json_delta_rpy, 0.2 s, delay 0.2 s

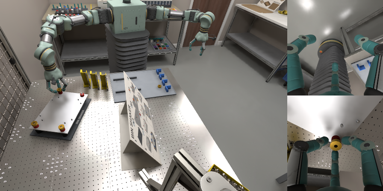R 480 -617 92, 0 1 -100, -50 -86 -1, 35, tips 0 -25 146, 22 13 146, -22 12 147. L 487 424 178, 0 1 -100, 97 -23 0, 94, tips 0 55 146, 47 -27 147, -47 -27 147. Base. Camera 1349 -493 767, -64 34 -69, 42 90 6

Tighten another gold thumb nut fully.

{"right": {"position": {"x": -0.3, "y": 0.1, "z": 0.2}, "rotation": {"roll": 0.0, "pitch": 0.0, "yaw": 22.5}, "grip": 0.14, "thumb": {"thumb_x": 0.0, "thumb_y": 5.3, "thumb_z": 0.0}, "index": {"index_x": -4.1, "index_y": -2.5, "index_z": 0.0}, "middle": {"middle_x": 2.5, "middle_y": -1.6, "middle_z": -0.5}}}
